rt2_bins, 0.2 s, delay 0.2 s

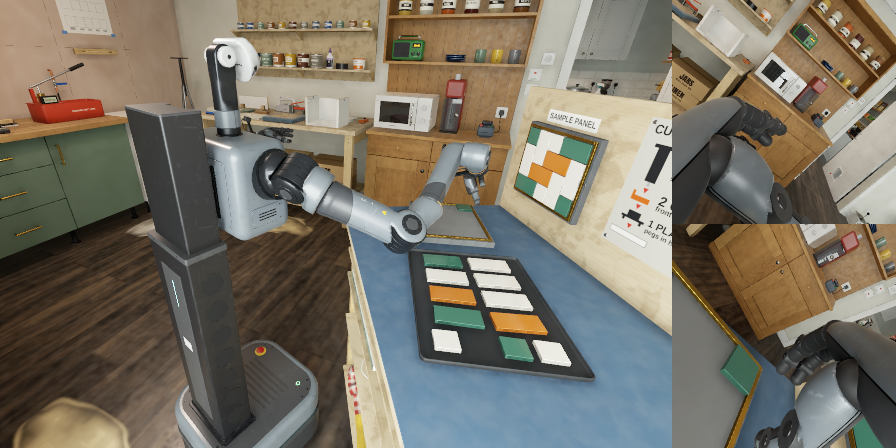R 691 -453 97, 32 -24 -92, 83 53 15, 57, tips 17 10 124, 27 84 125, 6 84 125, -13 40 66. L 493 277 211, 67 -73 -15, -74 -67 -7, 96, tips 17 13 122, 29 -106 123, 6 -107 125, -18 -107 121. Base. Camera -432 -787 509, 68 58 -45, 66 -75 2

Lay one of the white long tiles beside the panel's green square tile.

0 95 103 127 121 134 128 102 128 128 128 128 128 128 128 128 128 128 128 128 128 128 128 128 128 128 0 128 128 128 128 128 128 128 128 128 128 128 128 128 128 128
